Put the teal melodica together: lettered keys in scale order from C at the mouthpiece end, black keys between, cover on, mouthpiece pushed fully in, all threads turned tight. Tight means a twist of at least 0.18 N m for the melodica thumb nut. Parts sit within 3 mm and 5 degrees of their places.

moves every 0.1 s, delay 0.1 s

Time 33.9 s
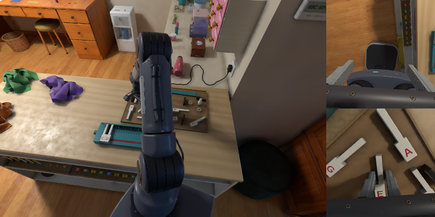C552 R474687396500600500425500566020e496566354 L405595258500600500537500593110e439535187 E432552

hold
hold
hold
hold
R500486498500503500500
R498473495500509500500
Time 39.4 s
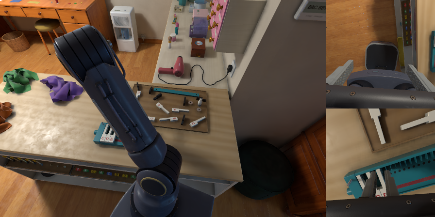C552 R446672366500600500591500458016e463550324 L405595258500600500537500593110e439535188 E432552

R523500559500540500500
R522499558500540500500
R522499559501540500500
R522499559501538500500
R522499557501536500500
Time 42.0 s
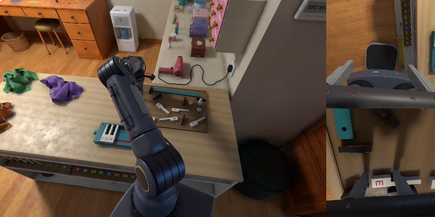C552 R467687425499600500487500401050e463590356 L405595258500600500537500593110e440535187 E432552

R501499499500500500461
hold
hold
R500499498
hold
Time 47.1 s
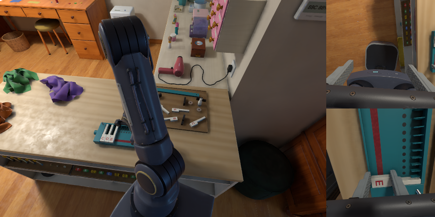C552 R476684339501600501513499599039e482548332 L405595258500600500537500593110e439535188 E432552

hold
R501500499500500501510
R501500499500500501507
hold
hold
hold
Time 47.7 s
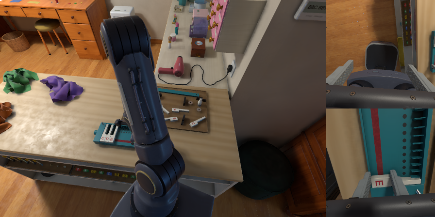C552 R476684339500600500512500599039e482548333 L405595258500600500537500593110e439535188 E432552

hold
hold
hold
R501486499
R502473502500502500500
R509467516500507500500
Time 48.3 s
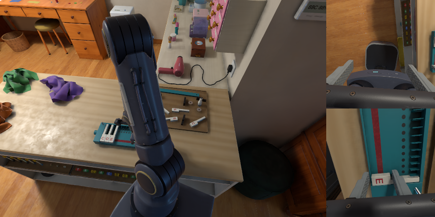C552 R476681339500600500512500599046e484546331 L405595258500600500537500593110e440535188 E432552

R517469532500512500474
R524480545500517500500
R527492552500520500500
R529499556500521500500
R530500556501521500500
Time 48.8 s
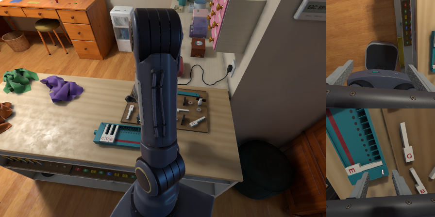C552 R484671356500600500535500594046e499541326 L405595258500600500537500593110e439535188 E432552

R530499555501521500500
R530499555501520500500
R526501550501517500500
R523505543501514499500e493520525
R516511529500509499500e493520522
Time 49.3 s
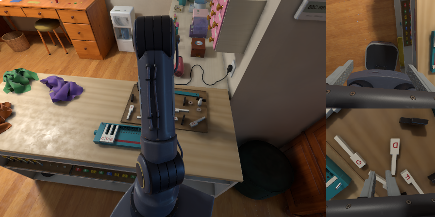C552 R500671387499600500568500574020e498549338 L405595258500600500537500593110e439535188 E432552

R510514516500505500500e496517517
R505510506
R502503501
R500499499501500500500
R500499499
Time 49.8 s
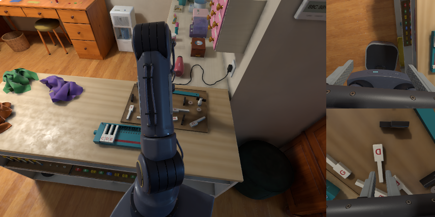C552 R504676394500600500572500569020e496556345 L405595258500600500537500593110e439535187 E432552

R500501499
R500510499
R499518499
R499521499
R499518499501499500500
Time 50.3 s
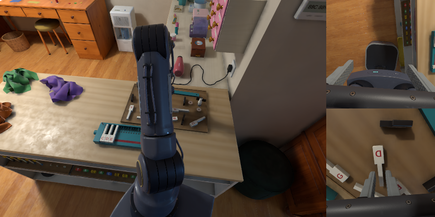C552 R503681394500600500572500569020e496558347 L405595258500600500537500593110e439535188 E432552

R500514498
R500510499
R501505499
hold
hold
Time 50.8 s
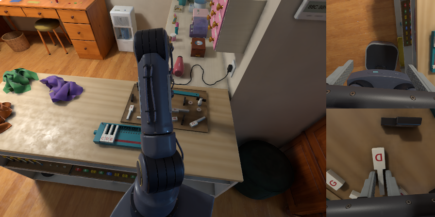C552 R503687394500600501572499570020e495563351 L405595258500600500537500593110e439535187 E432552

R500499499500500500480
R500499499
hold
hold
hold
hold
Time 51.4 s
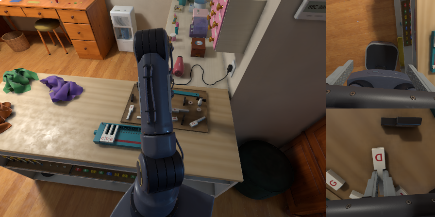C552 R503687394500600501572499570009e495563351 L405595258500600500537500593110e439535188 E432552

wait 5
R500498498
hold
hold
hold
R500485499500499500500
R498471496500494500500
R492465485500478500500
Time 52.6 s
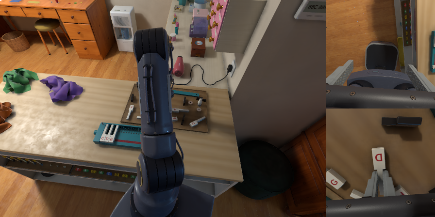C552 R503685393500600501571499570009e495561350 L405595258500600500537500593110e439535187 E432552

R485470473500462500500
R480482467500453499500
R478493465500452499500
R478499465500452500500
R479500466500451500500
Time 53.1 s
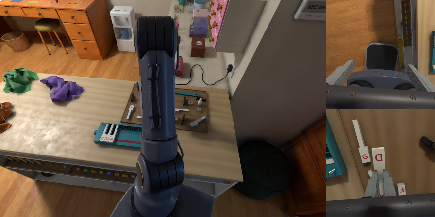C552 R495673381501600501516499599009e499549338 L405595258500600500537500593110e439535188 E432552

R480500466500451500500
R479499466499452500500
R479499466499452500500
R478500465500452500500
R478501463500453500500
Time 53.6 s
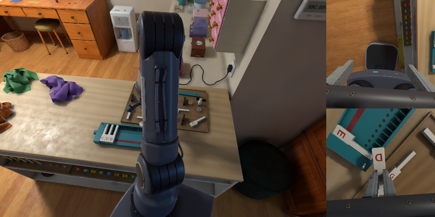C552 R485674366500600501441499580009e501545332 L405595258500600500537500593110e439535188 E432552

R478503463500456500500
R482509470499466500500
R488513480499478500500
R495510490500490501500
hold
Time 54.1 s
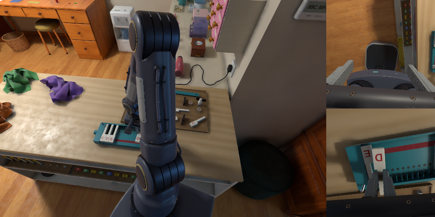C552 R474677349500600500401500517009e497545333 L405595258500600500537500593110e439535188 E432552

hold
R500499499
hold
hold
R501502500
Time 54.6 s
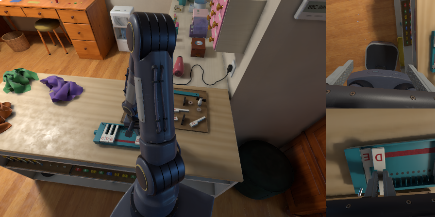C552 R474678348499600500401499514009e496546333 L405595258500600500537500593110e439535188 E432552

R501504500501500499500
R501506500
R501506500
R502506501
R501506501500499500500
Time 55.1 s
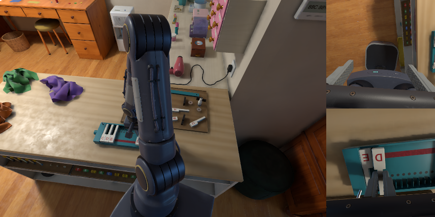C552 R474681348500600501401500514009e494547335 L405595258500600500537500593110e439535188 E432552

R501506500500498500500
R501505499501498500500
R501503499
hold
hold
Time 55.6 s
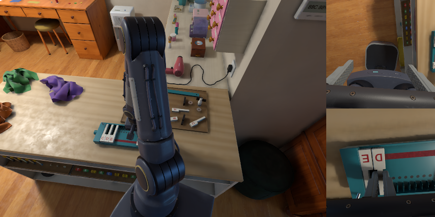C552 R474684348500600502401500512009e491549337 L405595258500600500537500593110e439535188 E432552

R501500499500500500510
R501500499500500500507
hold
hold
hold
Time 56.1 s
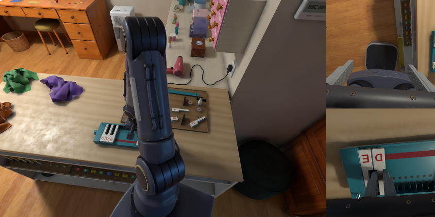C552 R474684348500600501401500512018e491550337 L405595258500600500537500593110e439535188 E432552

hold
hold
hold
R501484500500503500500
R503469502500509500500
R511464509501525500500
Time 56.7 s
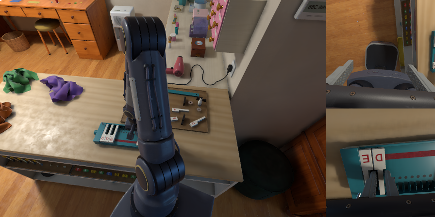C552 R474684348500600501401500512016e493548336 L405595258500600500537500593110e439535188 E432552

R520472516500541500534
R525484521500549500500
R527493523500552500500
R526498522500551500500
R526499521500551500500
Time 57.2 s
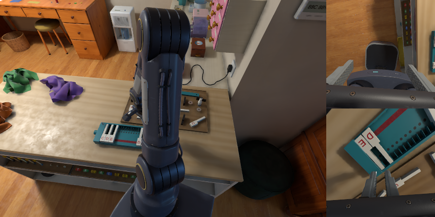C552 R484670357501600501432500573016e503542327 L405595258500600500537500593110e439535188 E432552

R526499520500550500500
R525499520501551500500
R525499521501552500500
R524500520500551500500
R525499521500551500500
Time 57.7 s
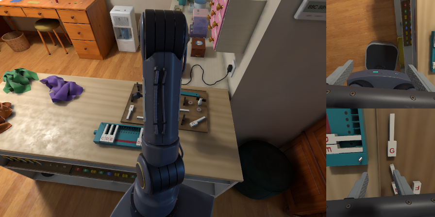C552 R495670367501600500508500600050e502544330 L405595258500600500537500593110e439535188 E432552

R525499520501550500500
R526499521501551500500
R527500522501552500500
R528501524501551500500e491513517
R529503525501550500500
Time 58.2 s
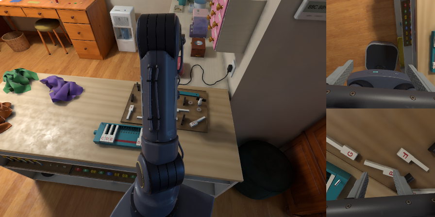C552 R509670380501600500589499545050e500548336 L405595258500600500537500593110e439535188 E432552

R522510519501537500500
R516515512501525500500
R509511505500513500500
R503504501
hold
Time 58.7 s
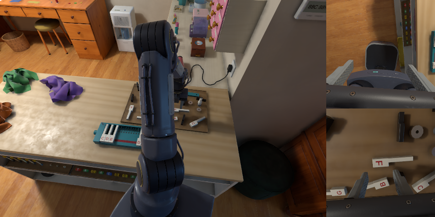C552 R520676389501600500599499486050e497556345 L405595258500600500537500593110e439535187 E432552

R500499498
hold
hold
R501509499
R501519499501499501500
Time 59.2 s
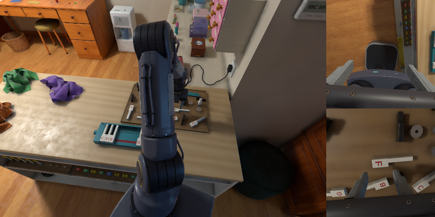C552 R520676389501600500599499486050e497556345 L405595258500600500537500593110e439535188 E432552

R501523499
R501519498501500500500
R500514498
R500510498
hold
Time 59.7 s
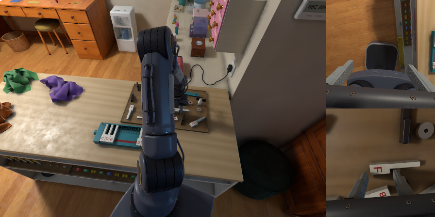C552 R520686388500600500599500487050e498562350 L405595258500600500537500593110e439535188 E432552

hold
R500499499
R500500499500500500460
R500500499500500500460
R501499499500500500460
hold
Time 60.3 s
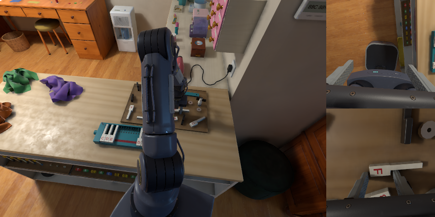C552 R520687389500600501599500487050e498563351 L405595258500600500537500593110e439535188 E432552

R501499499500500500460
R500499499500500500490
R500499499500500500490
R500499499500500500490
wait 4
R499484498501498500500
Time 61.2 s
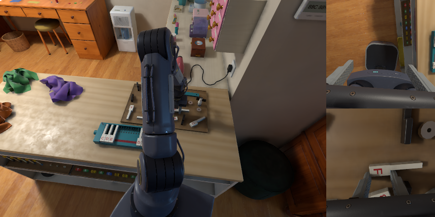C552 R520687389500600500599500487039e498563351 L405595258500600500537500593110e439535188 E432552

R495470495500494500500
R479468484500485500500
R461476473500476500500
R449486466500468500500
R445495463500464500500
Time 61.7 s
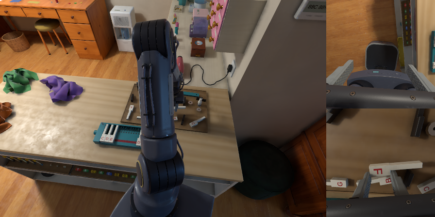C552 R511676383500600501600500506039e496552341 L405595258500600500537500593110e439535188 E432552

R443499462500462500500
R442500461500460500500
R444499462499460500500
R443499461499460500500
R444499462500462500500
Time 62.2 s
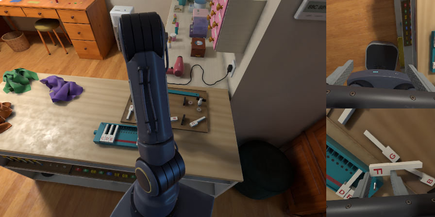C552 R482675364500600501573499569039e490545332 L405595258500600500537500593110e439535188 E432552

R444500462500463500500
R448500464500468500500
R453502468500473500500
R466506477500482501500
R479510485500489501500
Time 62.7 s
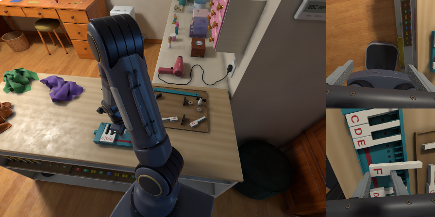C552 R454676346501600501520499598039e478545326 L405595258500600500537500593110e439535188 E432552

R490508492
R497503497500498500500
hold
hold
hold
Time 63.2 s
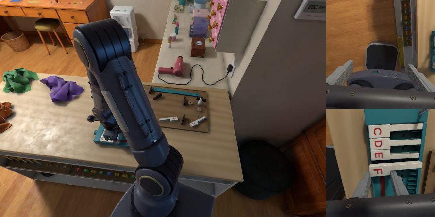C552 R448679342500600501509499600039e472547326 L405595258500600500537500593110e440535188 E432552

R500501500499501500500
R500504500
R500506501
R501506501
R500506501500501501500
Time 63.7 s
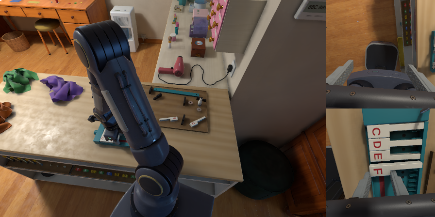C552 R448680342500600500510500599039e471548327 L405595258500600500537500593110e440535188 E432552

R500506500
R500506500500502500500
R499505499
R500503499
hold
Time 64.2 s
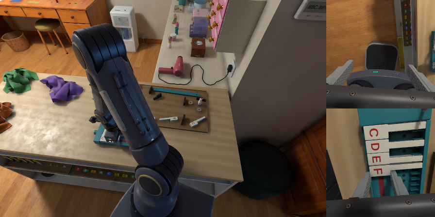C552 R448684343500600500512500599039e469551329 L405595258500600500537500593110e440535188 E432552

hold
R501500499500500500510
R501500499500500500507
hold
hold
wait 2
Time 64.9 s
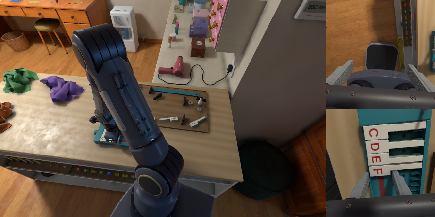C552 R448684343500600500512500599046e468551329 L405595258500600500537500593110e440535188 E432552

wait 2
R502485501
R506471505
R518468521500501500500
R533477537500501500474
R541488549500501500500
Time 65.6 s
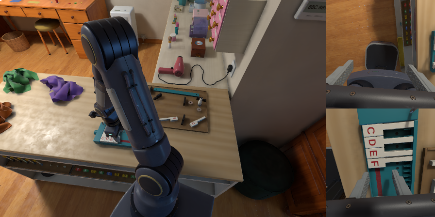C552 R451675346500600500513500599046e478546327 L405595258500600500537500593110e440535188 E432552

R545495553500501500500e523504515
R543500551
R539501545501501499500
R530507533501501499500
R519511520
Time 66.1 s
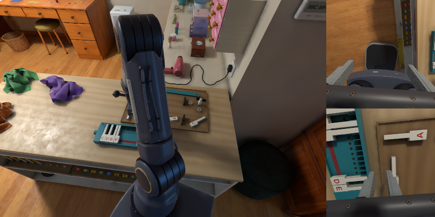C552 R472673372500600499515501599020e490548334 L405595258500600500537500593110e439535188 E432552

R509508509
hold
R500499499
hold
R500501499
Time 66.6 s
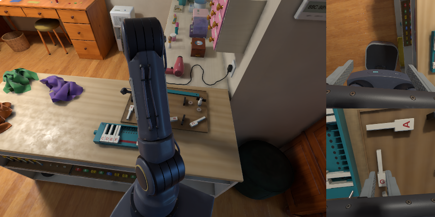C552 R477676377500600500515500599020e491551339 L405595258500600500537500593110e439535188 E432552

R499509499
R498518499
R499521499
R500519499
R500514499
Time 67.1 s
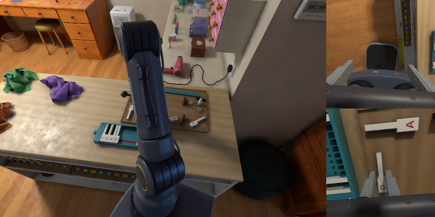C552 R476682377500600500515500599020e488555343 L405595258500600500537500593110e439535188 E432552

R501510499
hold
hold
hold
R500499498500500501480
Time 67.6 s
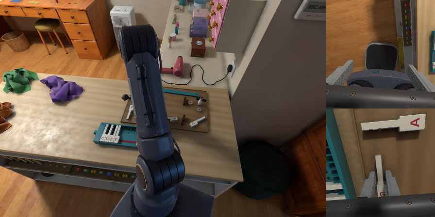C552 R476687378500600500515500599020e487558345 L405595258500600500537500593110e439535188 E432552

hold
hold
hold
hold
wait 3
R499485498501504500500
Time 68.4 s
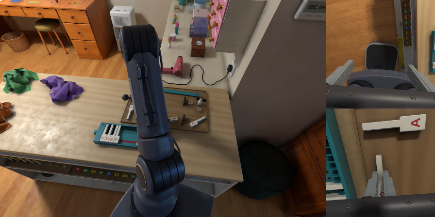C552 R476687377499600500515500599009e487558345 L405595258500600500537500593110e439535188 E432552

R497472496501510500500
R489469487500523500500
R481475478499538500500
R475486474500545500500
R474494472500547500500
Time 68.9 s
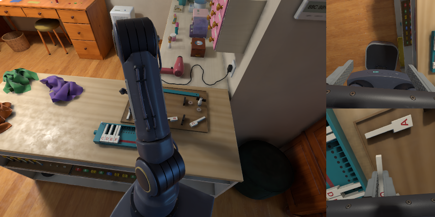C552 R472677373499600500546500589009e486550336 L405595258500600500537500593110e439535188 E432552

R474498472500547500500
R474499472500546501500
R473500471500546501500
R473502470500545501500
R478506476500534500500
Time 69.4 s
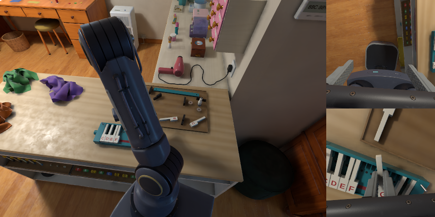C552 R459675360499600501594500533009e472547325 L405595258500600500537500593110e439535188 E432552

R485510483500522500500
R493508491500511500500
hold
hold
hold
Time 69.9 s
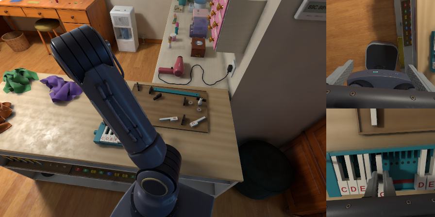C552 R451679351500600501599500489009e463549321 L405595258500600500537500593110e440535188 E432552

R500502499
R500505500499499501500
R501506500
R501506501500500500500
R500506501501502500500
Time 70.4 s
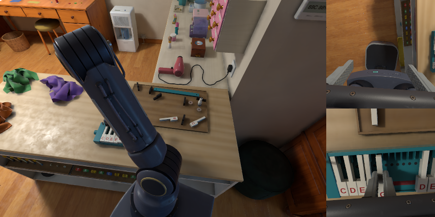C552 R451680351499600500599501490009e463550323 L405595258500600500537500593110e440535188 E432552

R499506501500504500500
R500506500500503500500
R501509499
hold
R501508499498500500500
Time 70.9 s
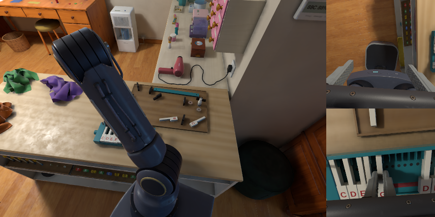C552 R450682352499600502599501486009e461551324 L405595258500600500537500593110e439535188 E432552

hold
hold
R501498499496498500500
R502491498495497500500
R502488499496497500500
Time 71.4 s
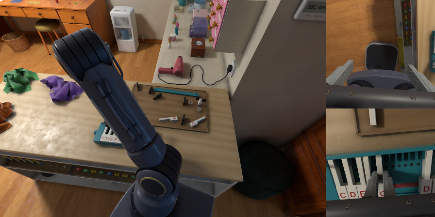C552 R451682352499600500599501487009e462551324 L405595258500600500537500593110e439535188 E432552

R502488498498498500500
R501493498499499500500
hold
hold
R500501499498500501500
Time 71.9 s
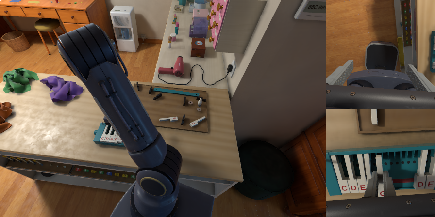C552 R451679351499600496599500490009e465549323 L405595258500600500537500593110e440535188 E432552

R500503499496500501500
R501503500
R501503499498500500500
R501505499
R500506500
